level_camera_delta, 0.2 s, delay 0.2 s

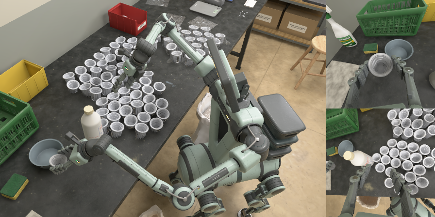R -144 858 926, -42 90 7, 69 27 67, 60. L -372 982 624, -79 61 11, 13 0 99, 65. Camera 1140, 3 73 68, 100 -4 0

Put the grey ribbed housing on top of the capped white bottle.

R500500500 L527424561500512500495
